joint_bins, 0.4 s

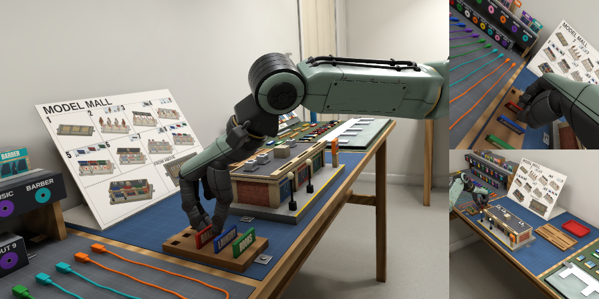R joints -21 20 79 -26 -70 44, 691 163 39, 3 -1 -100, 94 -34 3, 1, tips 20 46 149, 31 66 150, 9 66 150, -13 49 71. Torso joints 756. Base. Camera 523 670 281, 24 -95 -21, -97 -23 -10

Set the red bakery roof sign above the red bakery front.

132 125 163 134 100 111 0 128 128 128 128 128 128 128 128 128 128 129 125 128 128 128 128
